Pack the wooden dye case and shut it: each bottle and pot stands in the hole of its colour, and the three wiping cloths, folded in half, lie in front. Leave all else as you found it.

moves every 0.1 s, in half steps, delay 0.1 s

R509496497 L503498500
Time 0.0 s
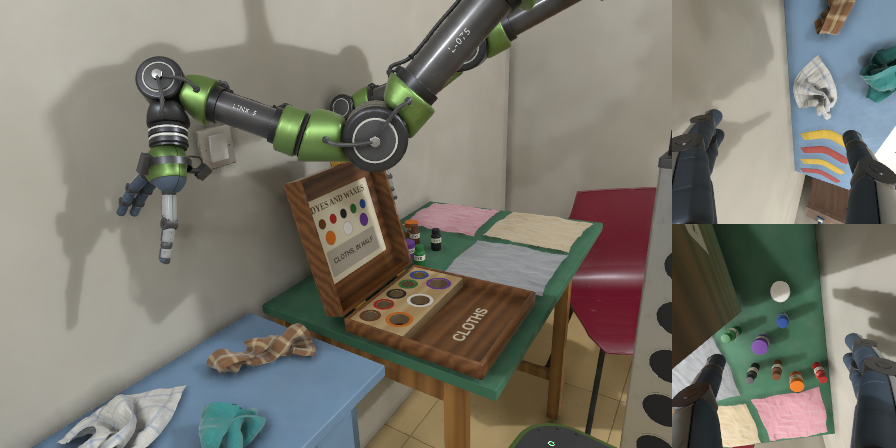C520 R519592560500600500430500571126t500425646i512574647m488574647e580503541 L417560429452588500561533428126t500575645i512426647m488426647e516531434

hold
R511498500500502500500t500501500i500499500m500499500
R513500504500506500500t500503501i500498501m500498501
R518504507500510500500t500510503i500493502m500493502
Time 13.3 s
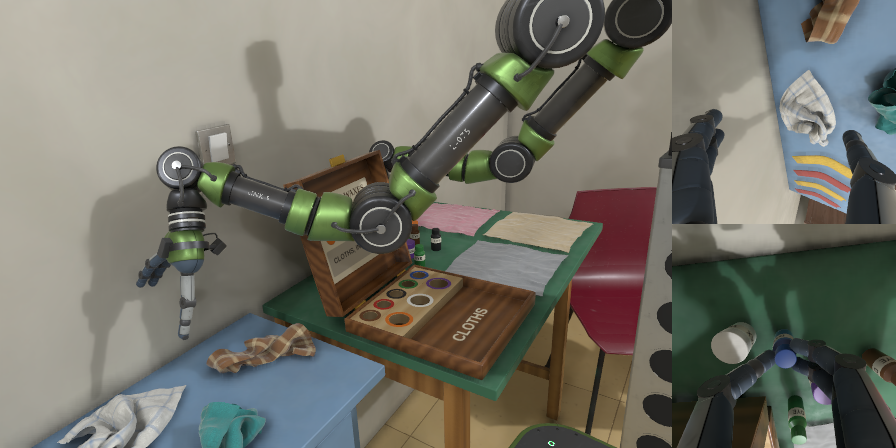C520 R518627559500600500563500578014t500484645i512515647m488514646e607571533 L417595429452588500561533428126t500575645i512426647m488426647e515566435

R503486500
R504480501
R508470503t500509497
R514460506i500491497m500492497
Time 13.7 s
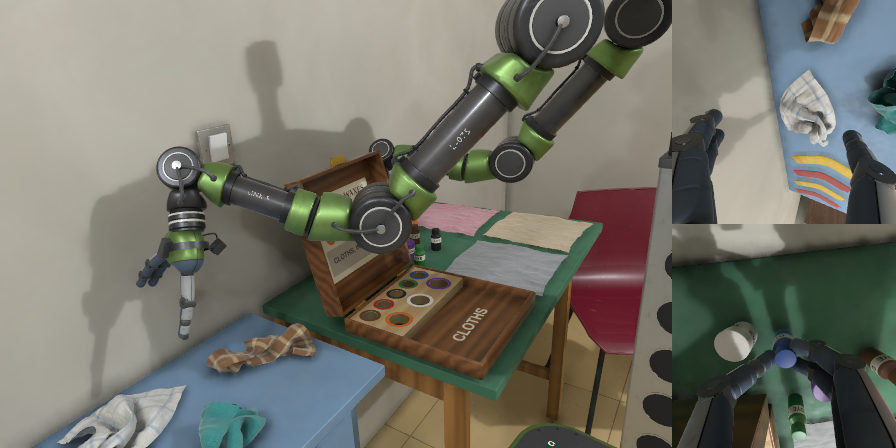C520 R518625559500600500563500578013t500484645i512515647m488514646e607572533 L417595429452588500561533428126t500575645i512426647m488426647e515566435

R521450510
R527444513
R537442512
R547444508
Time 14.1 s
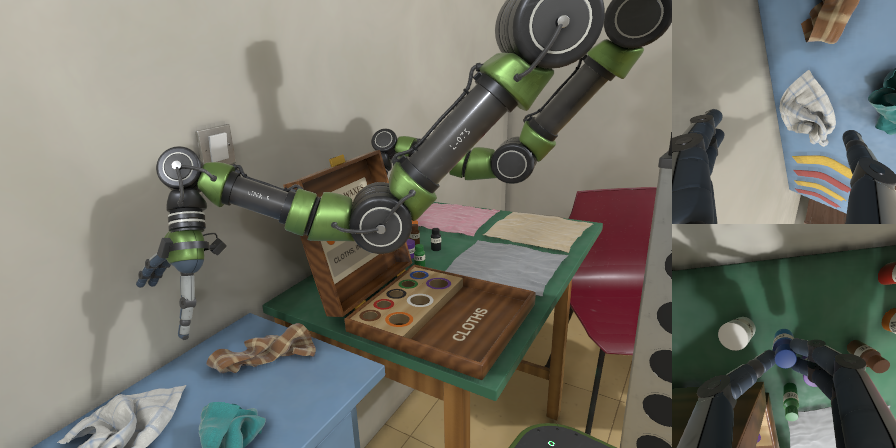C520 R521617561500600500563500578013t500484645i512515647m488514646e609573534 L417595429452588500561533428126t500575645i512426647m488426647e515566435

R559450501
R565456493
R572466480
R575474471501498499500
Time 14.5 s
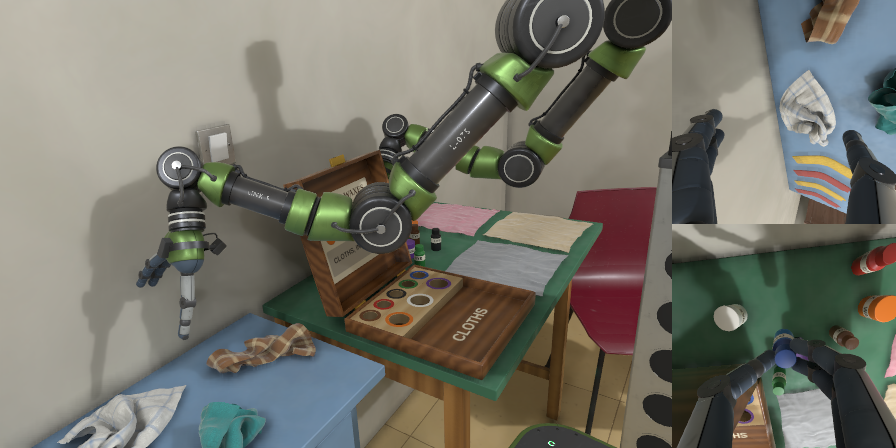C520 R531609560500600500563500578013t500484645i512515647m488514646e615577532 L417595429452588500561533428126t500575645i512426647m488426647e515566435

R576484460
R576488452
R572492445499498499500
R569494439499496499500
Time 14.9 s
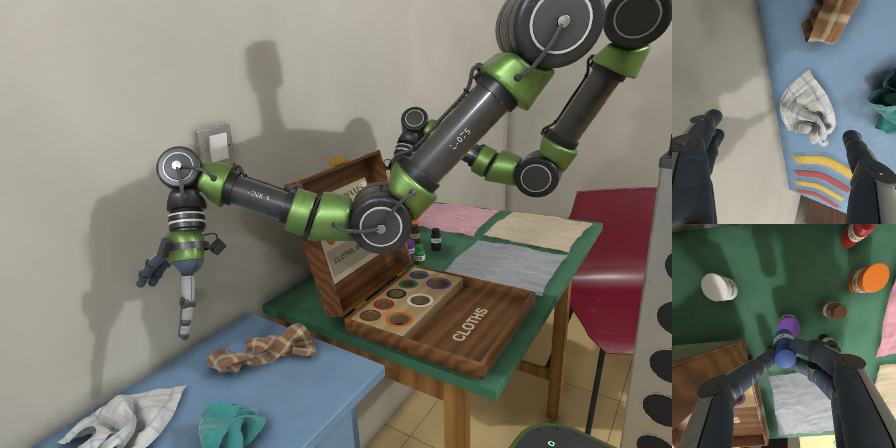C520 R543606554500600501562500579013t500484645i512515647m488514646e625583526 L417595429452588500561533428126t500575645i512426647m488426647e515566435

R565496435499494499500
R560500430500494500500
R552502427500494500500
R545504426500494500500
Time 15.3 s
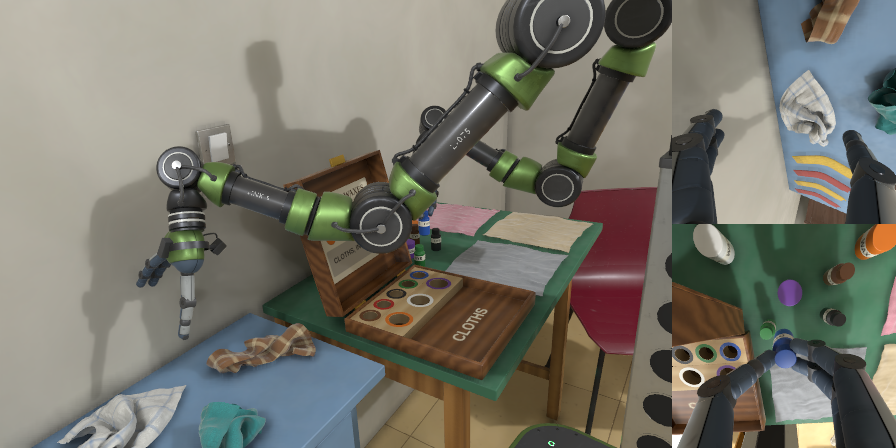C520 R554606542500600500560500580013t500484645i512515647m488514646e635587519 L417595429452588500561533428126t500575645i512426647m488426647e515566435

R532504421499492499500
R520506423499492499500
R501510424497490500500
R486512428499490501500
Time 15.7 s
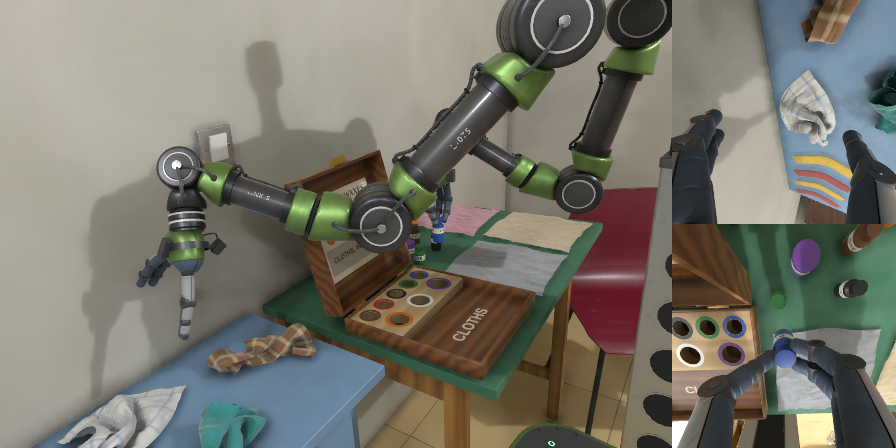C520 R559607529501600500556499583013t500484645i512515647m488514646e640589514 L417595429452588500561533428126t500575645i512426647m488426647e515566435

R467514434499490501500
R457516441500490500500
R450518454500490500500
R450518465
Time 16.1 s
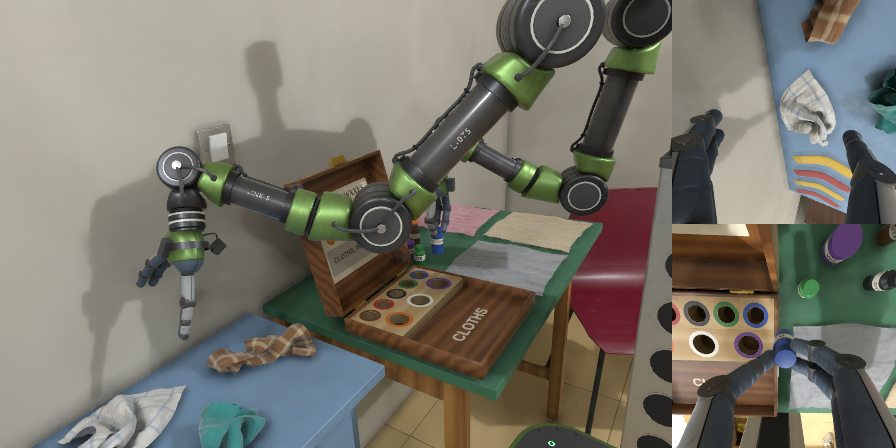C520 R553609518501600500551499586013t500484645i512515647m488514646e637589512 L417595429452588500561533428126t500575645i512426647m488426647e515566435

R455520474499494501500
R462522481
R473524490
R482522495
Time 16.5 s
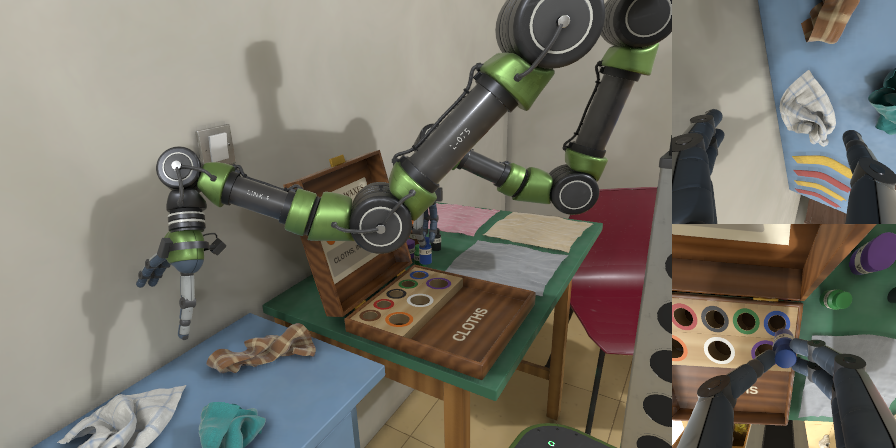C520 R545613514501600500548500588013t500484645i512515647m488514646e632587512 L417595429452588500561533428126t500575645i512426647m488426647e515566435

R489520497
R493518498
R496512499
R500508500
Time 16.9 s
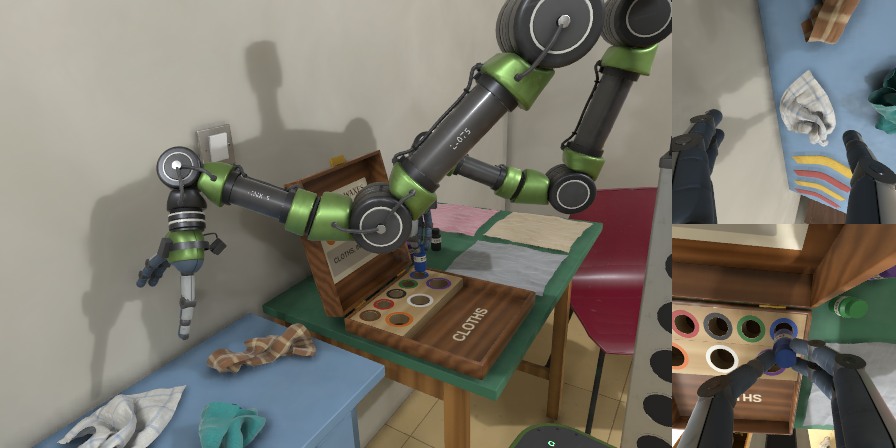C520 R542617513500600500548500588013t500484645i512515647m488514646e632587512 L417595429452588500561533428126t500575645i512426647m488426647e515566435

hold
R503500500
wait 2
R501500499503500500500
R501502499
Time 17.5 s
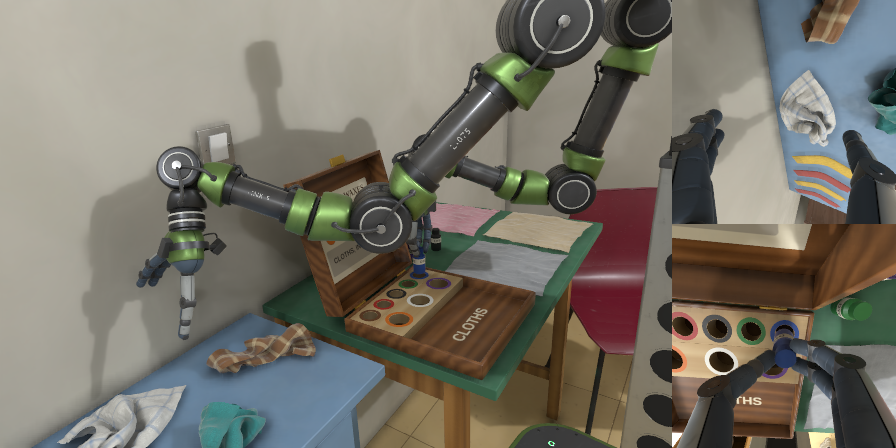C520 R542618513500600500548500588013t500484645i512515647m488514646e632587512 L417595429452588500561533428126t500575645i512426647m488426647e515566435

R500504500506500500500
R500504500506500500500
R500504500
R503504500
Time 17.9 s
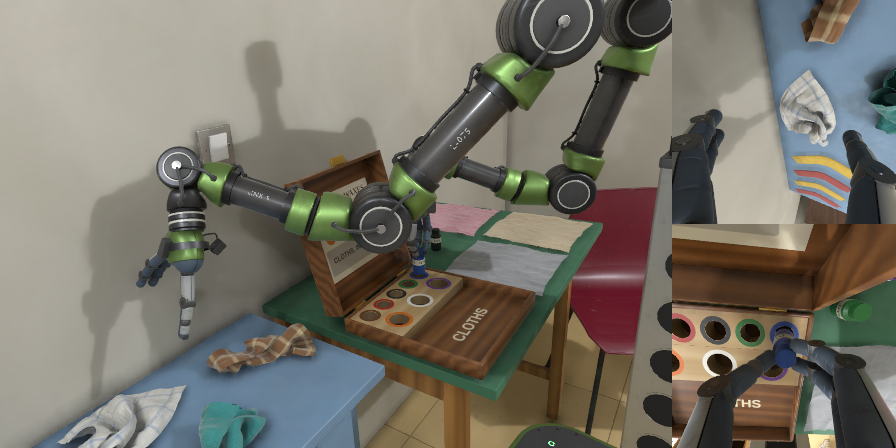C520 R542619513501600503548497588013t500484645i512515647m488514646e631587512 L417595429452588500561533428126t500575645i512426647m488426647e515566435

R503506500
R503508500
R503510500
R503510500
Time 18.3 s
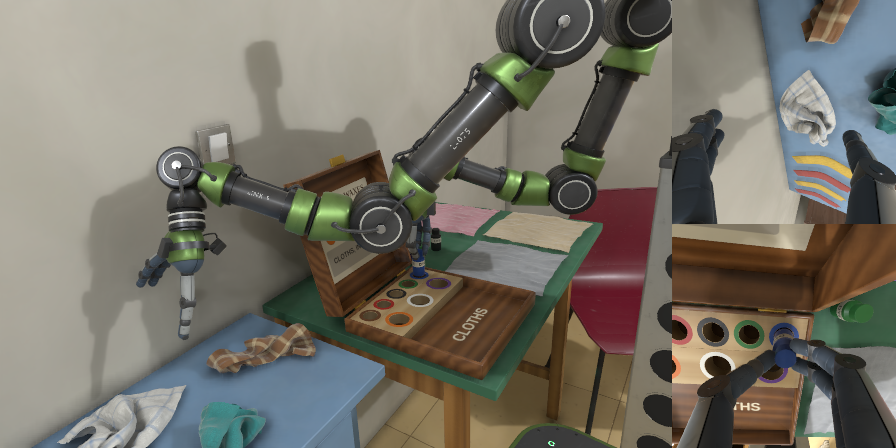C520 R542620513500600503548497588013t500484645i512515647m488514646e632587512 L417595429452588500561533428126t500575645i512426647m488426647e515566435

R503512500
R503512500
R503514500
R503514500
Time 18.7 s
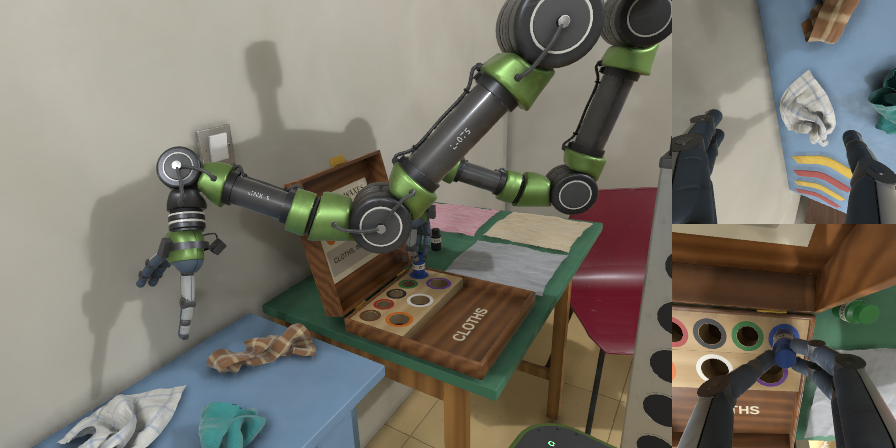C520 R542623513501600503548497588013t500484645i512515647m488514646e633587511 L417595429452588500561533428126t500575645i512426647m488426647e515566435

R503514500
R503514500
R503514500
R503512500
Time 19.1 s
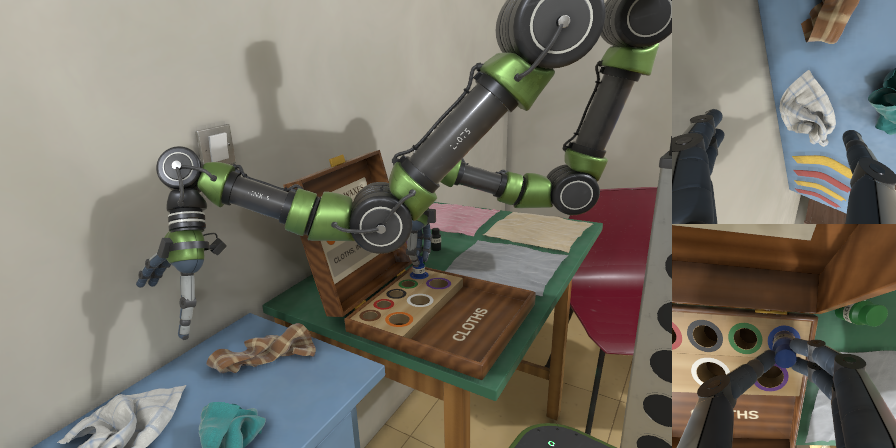C520 R542625513501600503548497588013t500484645i512515647m488514646e633588511 L417595429452588500561533428126t500575645i512426647m488426647e515566435

hold
R503502500
hold
hold
Rt500504499i500495498m500496499
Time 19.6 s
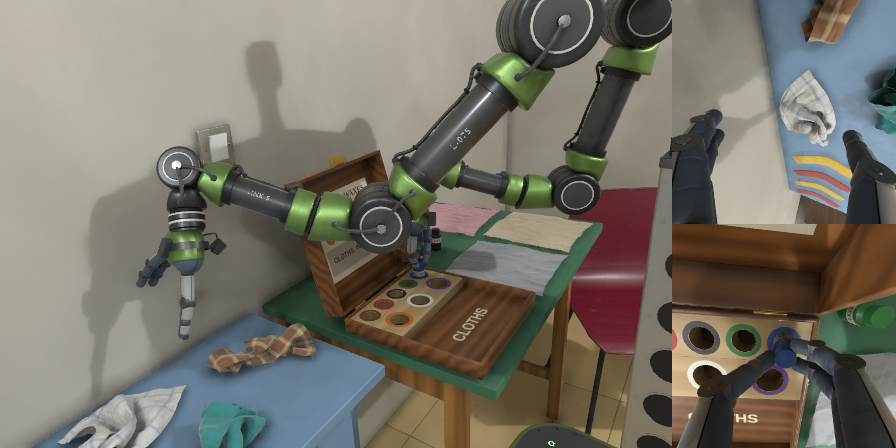C520 R542626513500600503548497588015t500483645i512515647m488515647e633588511 L417595429452588500561533428126t500575645i512426647m488426647e515566435

Rt500501500i500499500m500500501
Rt500498500i500502500m500502500
Rt500497500i500503500m500503500
Rt500496500i500504500m500504500
Rt500495500i500507500m500507500
Ri500505500
hold
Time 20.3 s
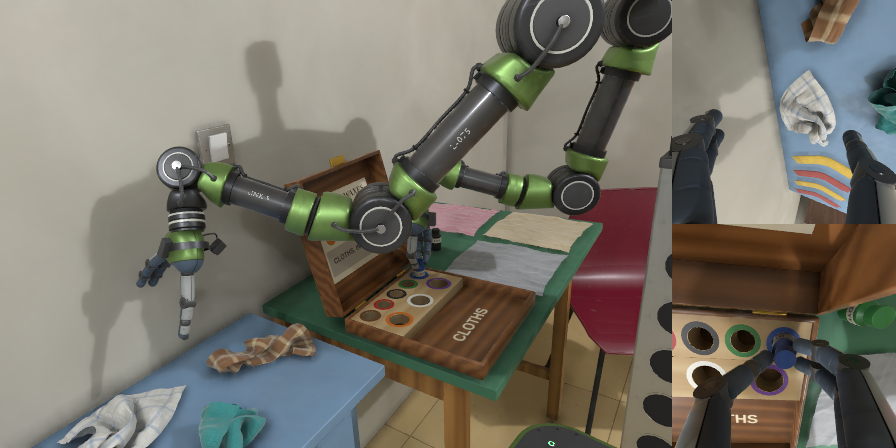C520 R542626513501600503548497588026t500478645i512521647m488521647e633588511 L417595429452588500561533428126t500575645i512426647m488426647e515566435

hold
hold
R501496499
R501490499
R501478499
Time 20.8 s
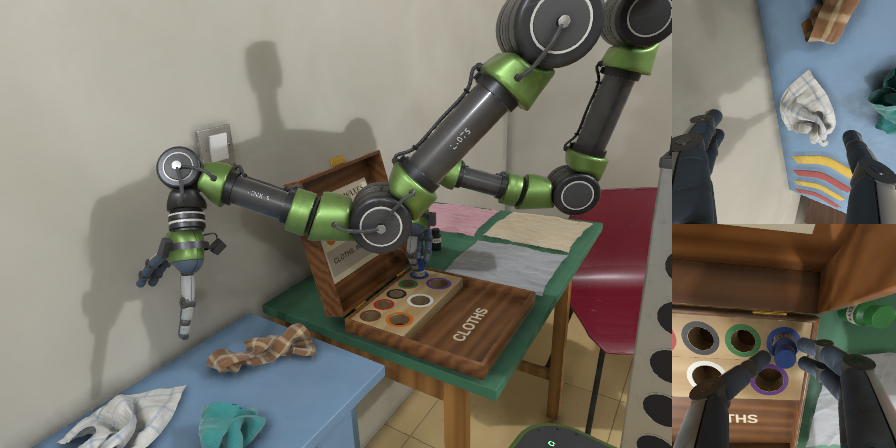C520 R542626513501600503548497588029t500477645i512522647m488523647e633588511 L417595429452588500561533428126t500575645i512426647m488426647e515566435

R503468500
R503466500
R503470500
R501478501
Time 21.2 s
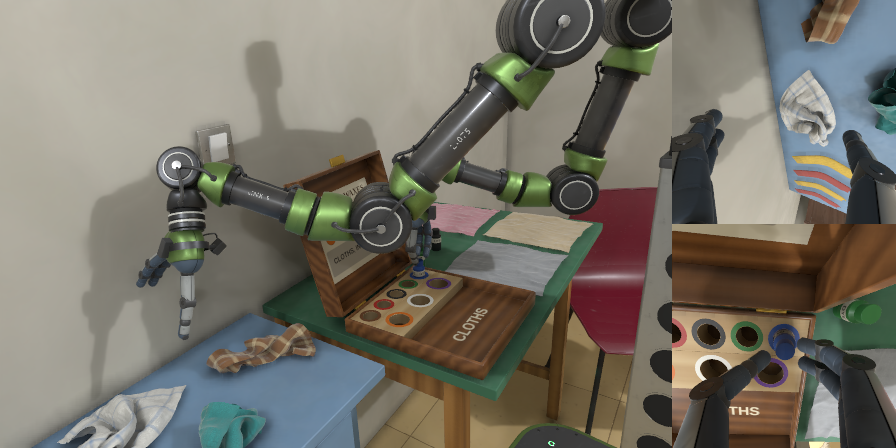C520 R542621513500600503548497588029t500477645i512522647m488523647e632587511 L417595429452588500561533428126t500575645i512426647m488426647e515566435

hold
R503494500
hold
hold
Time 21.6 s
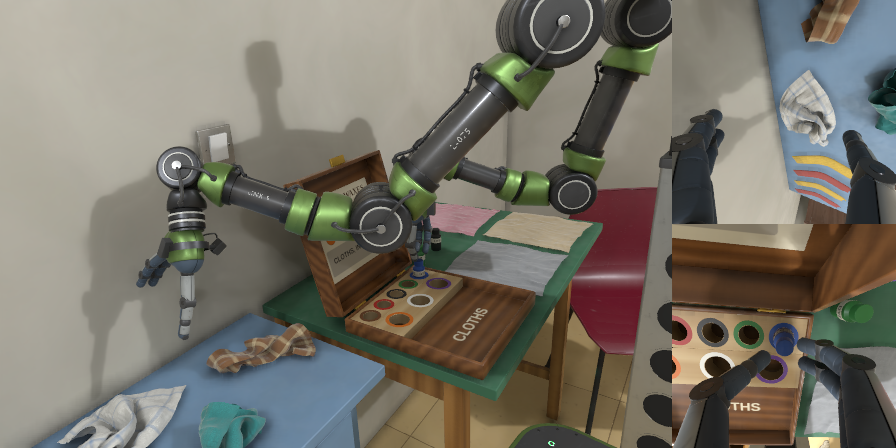C520 R542619513500600503548497588029t500477645i512522647m488523647e632587512 L417595429452588500561533428126t500575645i512426647m488426647e515566435

hold
R508498503t500499500
R514496506t500498500i500502500m500502500
R524492510500502500500
R534488517497504500500t500497500i500504500m500504500
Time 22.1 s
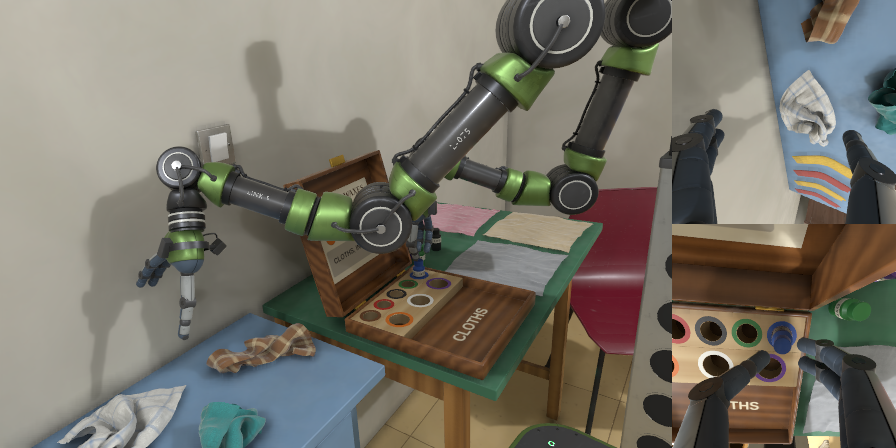C520 R543619514501600503548497588031t500475645i512524647m488524647e633588512 L417595429452588500561533428126t500575645i512426647m488426647e515566435

R546484525
R559482532496506501500t500496500i500504500m500504500
R562482541497508500500t500496500i500503500m500503500
R557484548497508500500t500496500i500504500m500504500
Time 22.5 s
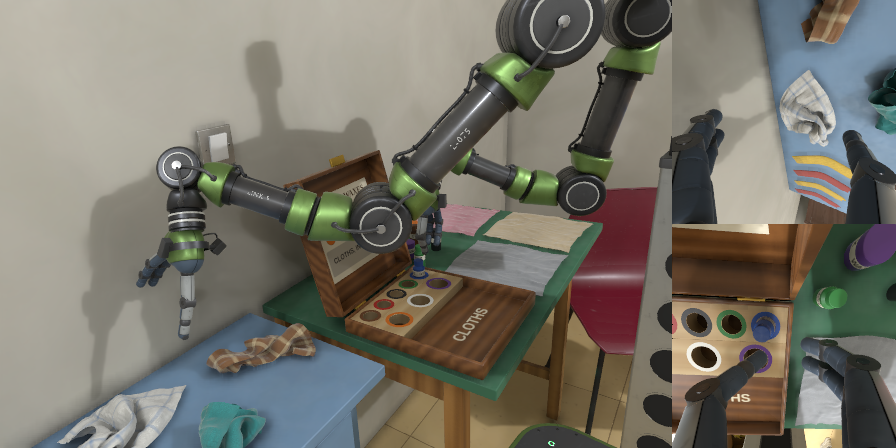C520 R552616519500600501551499586039t500471645i512528647m488528647e640589512 L417595429452588500561533428126t500575645i512426647m488426647e515566435

R546488556497508500500t500496500i500504500m500504500
R534494561497508500500t500496500i500504500m500504500
R520496567500508500500t500495500i500504500m500504500
R512498569501508499500i500504500m500504500
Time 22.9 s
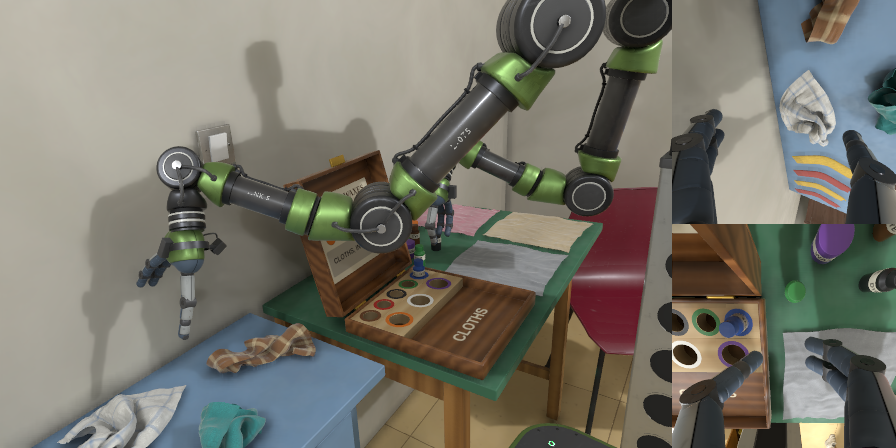C520 R558615529500600499555501583048t500467645i512532647m488532647e643590513 L417595429452588500561533428126t500575645i512426647m488426647e515566435

R496500571
R482502570
R465504570
R454504570
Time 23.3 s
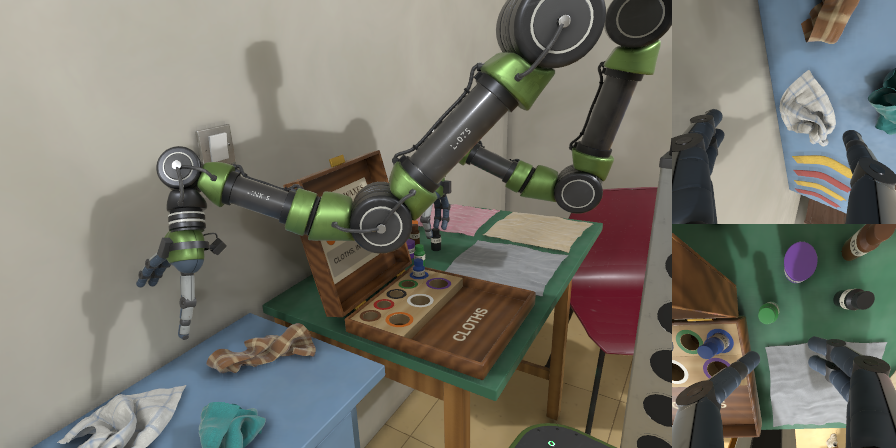C520 R555615541501600500557500582053t500465645i512534647m488534647e638588518 L417595429452588500561533428126t500575645i512426647m488426647e515566435

R445504570501498501500
R441504568
R438506566501496501500
R435508560500494500500
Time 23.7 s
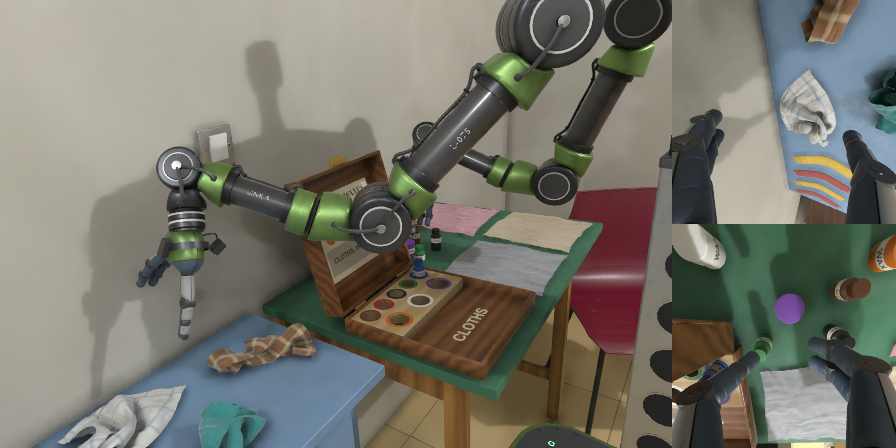C520 R545616553501600500556500583053t500465645i512534647m488535647e627584525 L417595429452588500561533428126t500575645i512426647m488426647e515566435

R430512551500492500500
R426516541500490503500
R423518530501488501500
R423520519501486501500
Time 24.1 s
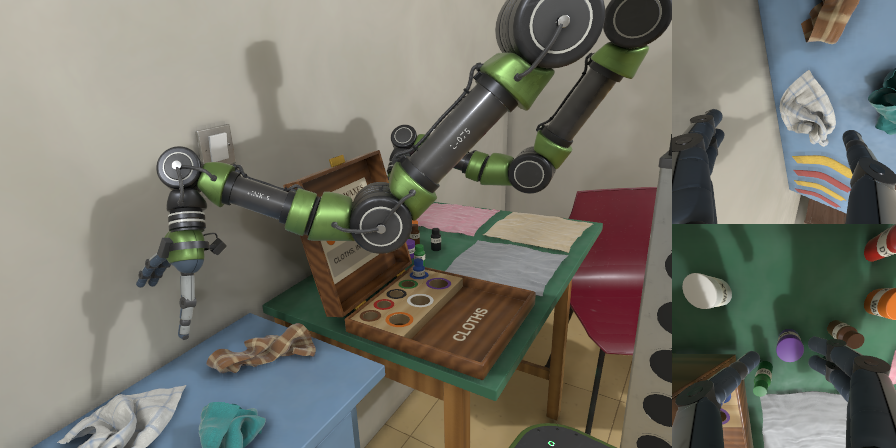C520 R533619561501600500551500586053t500465645i512534647m488535647e615577532 L417595429452588500561533428126t500575645i512426647m488426647e515566435

R428518503501488501500
R434518489500490503500
R441514474500492503500
R448512464
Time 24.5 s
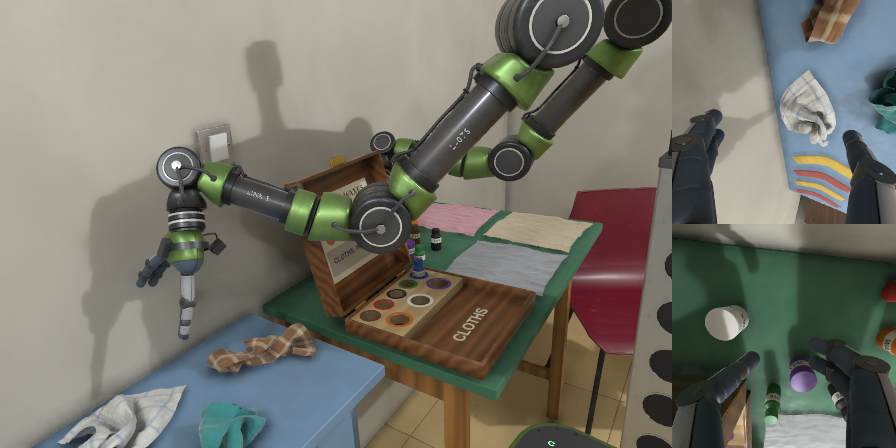C520 R520623560500600500545500589053t500465645i512534647m488535647e605570535 L417595429452588500561533428126t500575645i512426647m488426647e515566435

R451512458500496500500
R455512457
R460510461500496500500
R467510466
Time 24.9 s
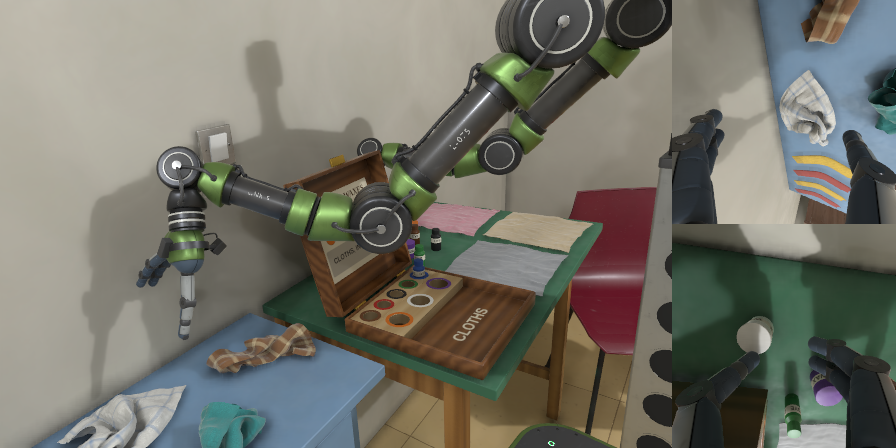C520 R512625553501600500544500590053t500465645i512534647m488535647e598565533 L417595429452588500561533428126t500575645i512426647m488426647e515566435

R474510470
R481510477
R486514483
R492518489
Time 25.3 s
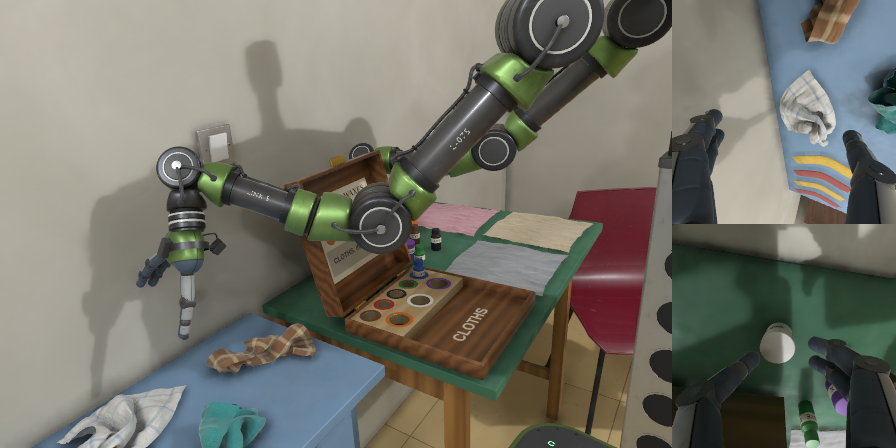C520 R507627549501600500543500590053t500465645i512534647m488535647e595562532 L417595429452588500561533428126t500575645i512426647m488426647e515566435

R496520493
R500520497
R501518499
R503514500
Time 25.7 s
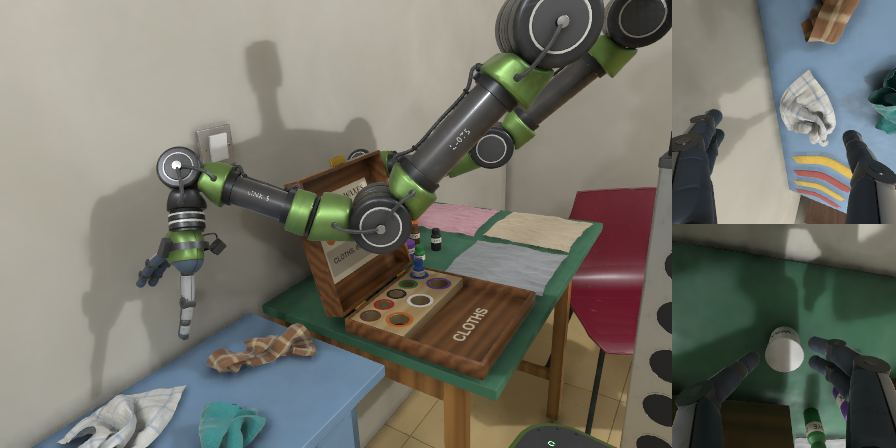C520 R506631548501600500543500590053t500465645i512534647m488535647e594561532 L417595429452588500561533428126t500575645i512426647m488426647e515566435

R504508499
R503504500
hold
R503500500
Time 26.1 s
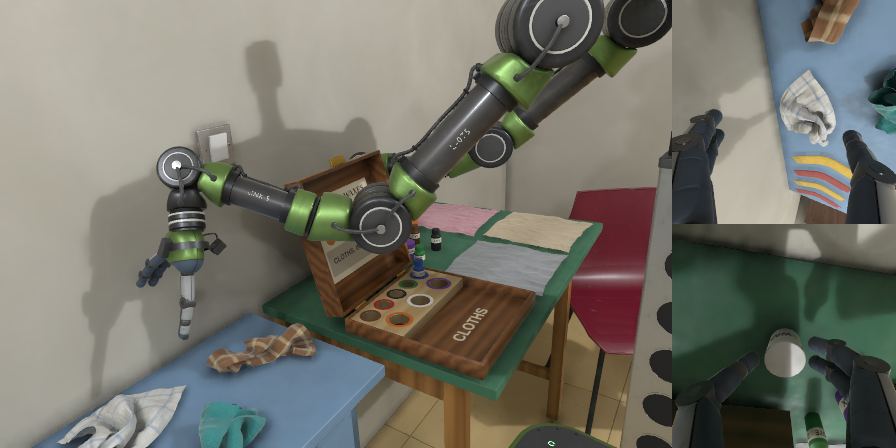C520 R506632548501600500543500590053t500465645i512534647m488535647e593560532 L417595429452588500561533428126t500575645i512426647m488426647e515566435

hold
Rt500504500i500496500m500496500
Rt500505500i500495500m500495500
Ri500495500m500495500
Rt500505500i500494500m500495500
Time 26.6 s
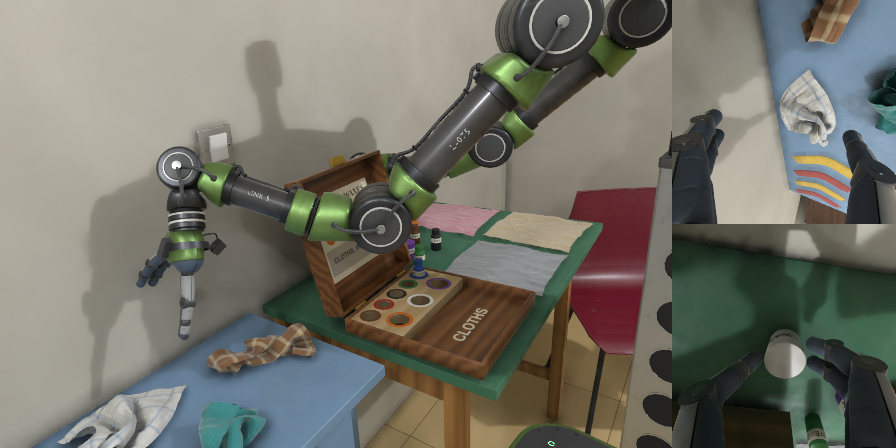C520 R506633548501600500543500590045t500468645i512531647m488531647e593560532 L417595429452588500561533428126t500575645i512426647m488426647e515566435

Rt500505500i500494500m500495500
Ri500494500m500495500
Rt500504500i500494500m500495500
Rt500502499i500498499m500498499
Rt500506498i500496498m500496498
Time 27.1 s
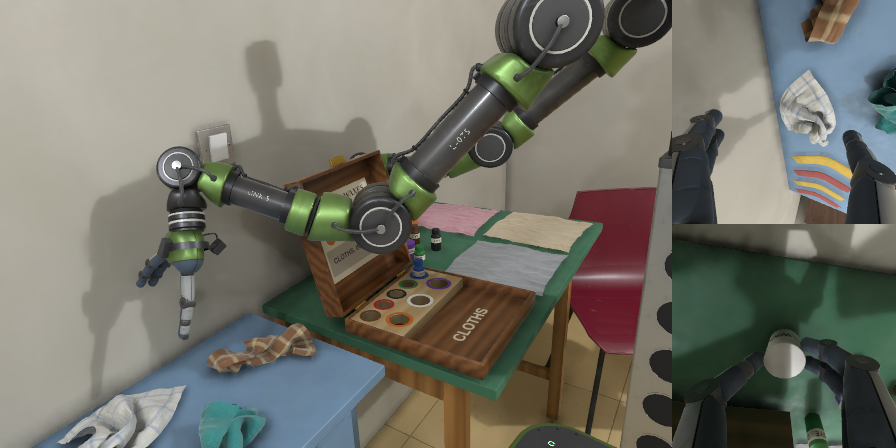C520 R506633548501600500543500590037t500472645i512526647m488527647e593560532 L417595429452588500561533428126t500575645i512426647m488426647e515566435

Rt500511497i500493498m500493498
Rt500511497i500492498m500492498
hold
Ri500491498
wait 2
R504496499
R506494500
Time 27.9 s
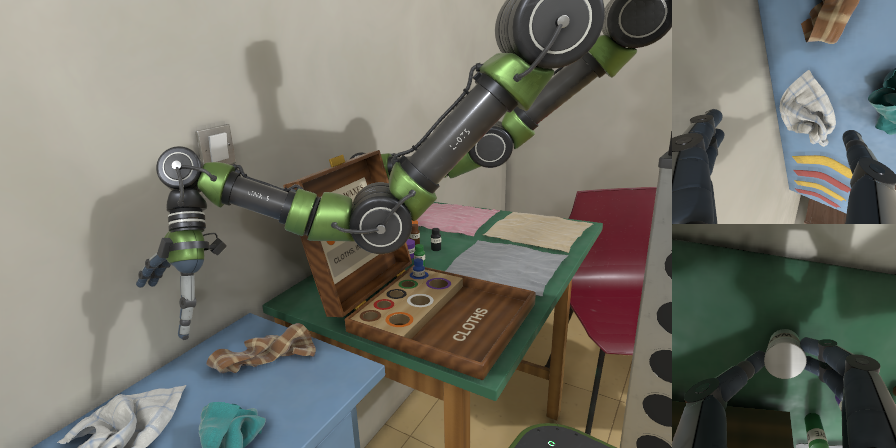C520 R506633548501600500543500590035t500473645i512526647m488526646e593560532 L417595429452588500561533428126t500575645i512426647m488426647e515566435

R506488500
R506484503
R510478507
R517474512
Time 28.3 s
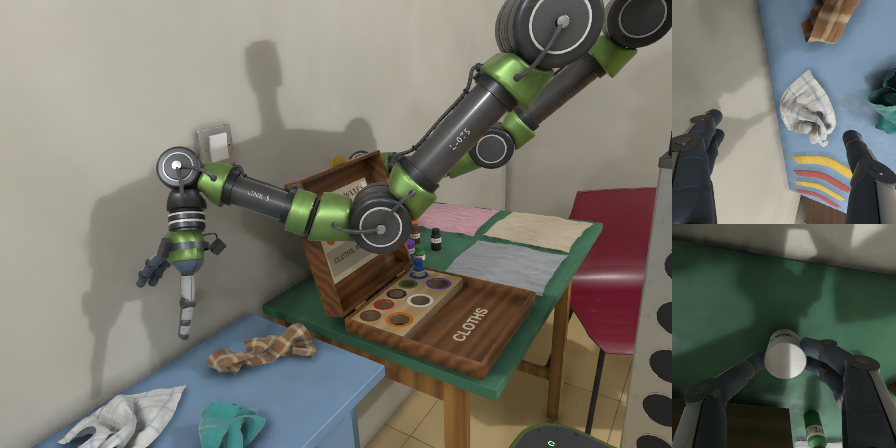C520 R507631548500600500543500590035t500473645i512526647m488526646e594561532 L417595429452588500561533428126t500575645i512426647m488426647e515566435

R525472520
R534470529
R543470539
R552470545
